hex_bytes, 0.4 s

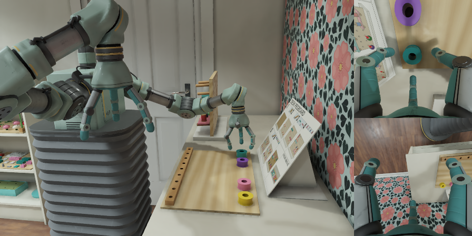R -149 179 618, 0 100 0, 72 0 70, 142, tips 0 -82 147, 71 41 147, -71 41 147. L 271 466 1186, 7 99 -8, -97 4 -25, 87, tips 0 52 146, 45 -26 146, -45 -26 146. Base. Camera 530, -1 26 96, 100 5 0

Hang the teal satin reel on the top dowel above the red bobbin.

7FE7FC8028008008000008008008008008008008008008008257ED83D7BB75E80962A800800800800800800800800800800800800
